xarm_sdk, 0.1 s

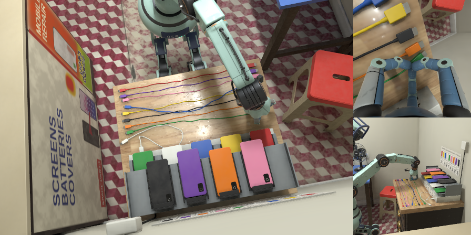R 586 250 1, -4 31 -95, 78 60 16, 2, tips 0 -10 131, 7 4 128, -7 4 131. Base. Camera 867 -41 1054, -28 -2 -96, 17 98 -7
arm.set_servo_cartesian([586.1, 249.6, 0.7, 170.3, -15.8, 130.0])
arm.set_gripper_position(9)
arm.move_thumb(0.0, -10.2, 130.7)
arm.move_index(7.2, 3.6, 127.6)
arm.move_middle(-6.7, 4.3, 131.2)
base.move(0.0, 0.0, 0.0)

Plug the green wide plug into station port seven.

arm.set_servo_cartesian([586.1, 249.6, 3.7, 170.3, -15.8, 130.0])
arm.set_gripper_position(0)
arm.move_thumb(0.0, -6.0, 128.0)
arm.move_index(4.6, 2.2, 126.3)
arm.move_middle(-0.1, -0.1, 125.9)
base.move(0.2, 0.0, 0.0)
